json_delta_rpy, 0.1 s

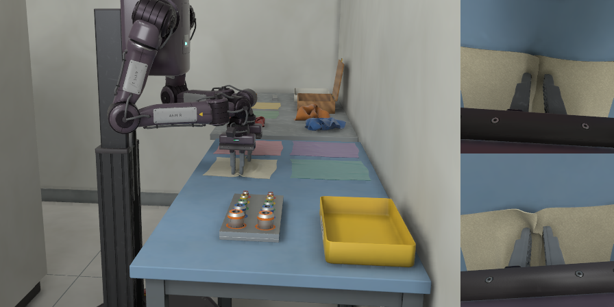R 309 -112 13, 0 0 -100, -100 9 0, 15. L 326 67 13, 0 0 -100, 100 -10 0, 16. Base. Camera 421 -1879 493, -7 97 -23, 100 8 0

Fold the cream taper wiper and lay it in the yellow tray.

{"right": {"grip": 0.06}, "left": {"position": {"x": -0.3, "y": 1.0, "z": 0.1}, "grip": 0.07}}
